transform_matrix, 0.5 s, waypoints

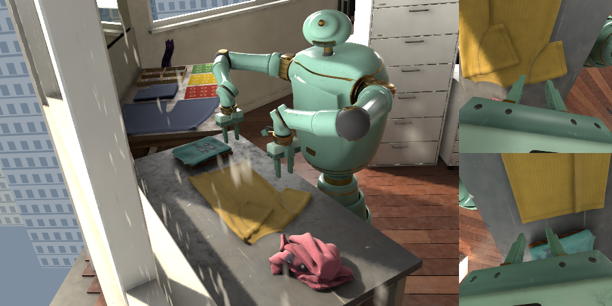R 395 -229 940, 0 1 -100, 100 0 0, 41. L 374 128 940, 0 1 -100, -100 0 0, 41. Base. Camera 1072 1138 1676, -39 -80 -47, -88 47 -8
right matrix: -0.001 1.000 -0.002 0.395 1.000 0.001 0.008 -0.229 0.008 -0.002 -1.000 0.940; gripper: 0.041
left matrix: -0.005 -1.000 0.000 0.374 -1.000 0.005 0.010 0.128 -0.010 0.000 -1.000 0.940; gripper: 0.041
base: 0.000 0.000 0.000

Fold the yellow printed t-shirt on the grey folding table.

right matrix: 0.001 1.000 -0.004 0.365 1.000 -0.001 0.006 -0.222 0.006 -0.004 -1.000 0.846; gripper: 0.033
left matrix: -0.003 -1.000 -0.001 0.289 -1.000 0.003 0.011 0.125 -0.011 0.001 -1.000 0.847; gripper: 0.033
